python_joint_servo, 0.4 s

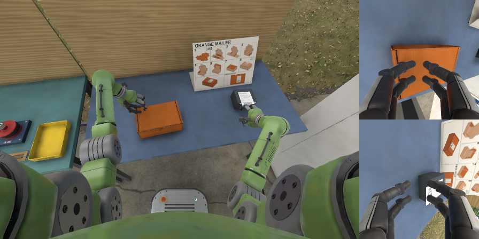R joints 32 -15 30 87 50 -79 -16, 546 -362 889, 69 6 -72, 72 5 69, 32, tips 18 -24 147, 18 24 147, -18 24 147, -18 -24 146. L joints 14 0 64 32 65 -118 132, 568 209 914, 10 -41 -91, 21 -88 42, 14, tips 18 15 147, 18 -15 147, -18 -15 147, -18 15 147. Torso joints 770. Base. Head 0 60. Camera 99 0 1600, 50 0 -87, 0 -100 0
right.servo_j([0.556, -0.257, 0.519, 1.523, 0.867, -1.384, -0.282])
right.gripper.move(0.032)
right.move_thumb(0.018, -0.024, 0.147)
right.move_index(0.018, 0.024, 0.147)
right.move_middle(-0.018, 0.024, 0.147)
right.move_ring(-0.018, -0.024, 0.146)
left.servo_j([0.243, 0.003, 1.113, 0.563, 1.127, -2.053, 2.302])
left.gripper.move(0.014)
left.move_thumb(0.018, 0.015, 0.147)
left.move_index(0.018, -0.015, 0.147)
left.move_middle(-0.018, -0.015, 0.147)
left.move_ring(-0.018, 0.015, 0.147)
torso.move(0.770)
base.move(0.000, 0.000, 0.000)
head.move(0.000, 1.048)

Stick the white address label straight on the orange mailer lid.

right.servo_j([0.667, -0.023, 0.267, 1.267, 1.200, -0.982, -0.897])
right.move_index(0.018, 0.023, 0.147)
right.move_ring(-0.018, -0.024, 0.147)
head.move(0.002, 1.047)
